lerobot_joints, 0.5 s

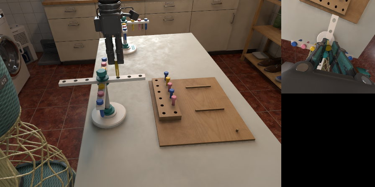R joints 138 25 57 116 -53 -67 70, 592 -4 266, 0 -1 -100, 0 -100 1, 17. Torso joints 589. Base. Camera 624 -602 573, 6 78 -62, 99 -10 -2
{"j1.pos": 138.1, "j2.pos": 25.2, "j3.pos": 56.6, "j4.pos": 115.9, "j5.pos": -52.9, "j6.pos": -67.5, "j7.pos": 69.9, "grip.pos": 15, "t1.pos": 588.6, "forward.pos": 0.0, "left.pos": 0.0, "turn_left.pos": 0.0}

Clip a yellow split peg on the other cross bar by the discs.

{"j1.pos": 137.1, "j2.pos": 25.2, "j3.pos": 56.5, "j4.pos": 116.2, "j5.pos": -54.1, "j6.pos": -66.8, "j7.pos": 70.6, "grip.pos": 0, "t1.pos": 589.2, "forward.pos": 0.0, "left.pos": 0.0, "turn_left.pos": 0.0}
